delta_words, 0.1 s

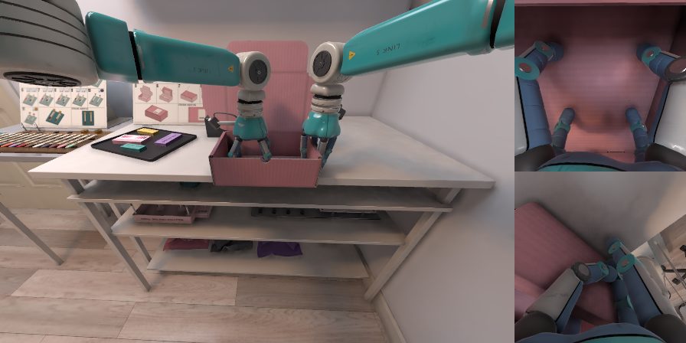R 146 216 388, -1 100 0, -3 0 -100, 0, tips 0 14 112, 18 0 131, 0 16 130, -19 0 131. L -16 229 409, 0 100 0, -68 0 73, 93, tips 0 53 123, 53 0 123, 0 -53 123, -53 0 123. Base. Head 12 32. Camera 1044, 0 54 84, 100 0 0

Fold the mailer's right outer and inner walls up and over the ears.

R right 4 up 1 away 1 tipright 1t500506491i500500500m500480490r533500484 L left 1 down 14 near 2 tipaway 0 open 2t500500500i494500501m500498500r500500501 B500500500
